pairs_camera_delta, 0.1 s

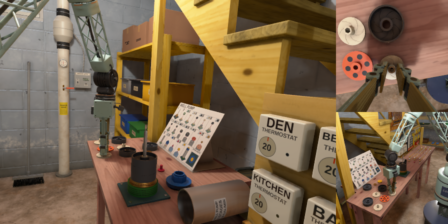R -307 178 1024, -7 99 15, 11 15 -98, 25. Camera 386, 7 -99 -15

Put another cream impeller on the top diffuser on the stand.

position x=+0 y=+0 z=+0 rotation rx=+0.1 ry=+0.0 rz=+0.0 grip=-16
